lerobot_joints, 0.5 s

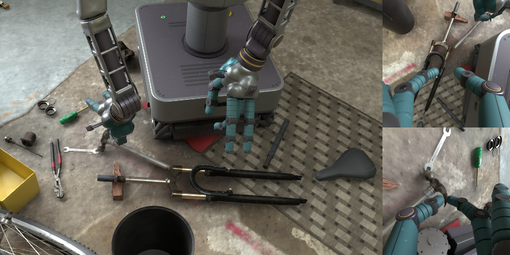R joints 61 117 23 50 76 -57 6, 261 -431 96, -47 -17 -87, -81 -31 50, 4, tips 0 -20 231, 37 136 228, 0 13 234, -37 137 227. L joints -15 96 -16 100 140 26 -116, 471 -76 342, 7 -37 -93, -98 -17 0, 41, tips 0 36 232, 37 -164 206, 0 -33 235, -37 -164 207. Torso joints 16. Camera 1372 -420 1402, -62 18 -76, 20 98 7
{"right_j1.pos": 61.2, "right_j2.pos": 117.3, "right_j3.pos": 23.5, "right_j4.pos": 49.7, "right_j5.pos": 76.3, "right_j6.pos": -56.7, "right_j7.pos": 6.0, "right_grip.pos": 2, "right_thumb_x.pos": 0.0, "right_thumb_y.pos": -19.5, "right_thumb_z.pos": 230.9, "right_index_x.pos": 36.8, "right_index_y.pos": 136.0, "right_index_z.pos": 228.1, "right_middle_x.pos": 0.0, "right_middle_y.pos": 12.9, "right_middle_z.pos": 233.6, "right_ring_x.pos": -36.8, "right_ring_y.pos": 137.2, "right_ring_z.pos": 227.2, "left_j1.pos": -14.8, "left_j2.pos": 96.2, "left_j3.pos": -16.4, "left_j4.pos": 99.7, "left_j5.pos": 139.7, "left_j6.pos": 26.3, "left_j7.pos": -115.6, "left_grip.pos": 20, "left_thumb_x.pos": 0.0, "left_thumb_y.pos": 36.1, "left_thumb_z.pos": 232.0, "left_index_x.pos": 36.8, "left_index_y.pos": -164.2, "left_index_z.pos": 206.3, "left_middle_x.pos": 0.0, "left_middle_y.pos": -33.4, "left_middle_z.pos": 234.8, "left_ring_x.pos": -36.8, "left_ring_y.pos": -164.1, "left_ring_z.pos": 206.6, "t1.pos": 16.0}

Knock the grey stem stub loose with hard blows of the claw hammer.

{"right_j1.pos": 61.1, "right_j2.pos": 116.7, "right_j3.pos": 22.9, "right_j4.pos": 50.9, "right_j5.pos": 75.6, "right_j6.pos": -57.0, "right_j7.pos": 7.0, "right_grip.pos": 0, "right_thumb_x.pos": 0.0, "right_thumb_y.pos": -2.6, "right_thumb_z.pos": 223.3, "right_index_x.pos": 36.9, "right_index_y.pos": 141.9, "right_index_z.pos": 224.1, "right_middle_x.pos": 0.0, "right_middle_y.pos": -12.6, "right_middle_z.pos": 221.6, "right_ring_x.pos": -36.9, "right_ring_y.pos": 137.2, "right_ring_z.pos": 227.2, "left_j1.pos": -14.8, "left_j2.pos": 96.2, "left_j3.pos": -16.4, "left_j4.pos": 99.7, "left_j5.pos": 139.7, "left_j6.pos": 26.3, "left_j7.pos": -115.6, "left_grip.pos": 21, "left_thumb_x.pos": 0.0, "left_thumb_y.pos": 36.2, "left_thumb_z.pos": 231.9, "left_index_x.pos": 36.9, "left_index_y.pos": -164.3, "left_index_z.pos": 206.1, "left_middle_x.pos": 0.0, "left_middle_y.pos": -33.5, "left_middle_z.pos": 234.7, "left_ring_x.pos": -36.9, "left_ring_y.pos": -164.4, "left_ring_z.pos": 206.3, "t1.pos": 16.1}
